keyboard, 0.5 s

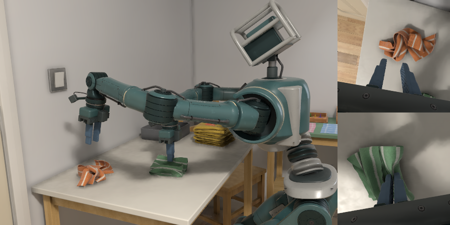R -7 412 1228, 0 100 1, 39 -1 92, 4. L -280 297 1116, -18 98 8, 44 1 90, 29. Base. Camera 1237, -1 19 98, 100 4 0

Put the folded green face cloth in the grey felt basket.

R> a5 r67 w7 e4 j1 x4
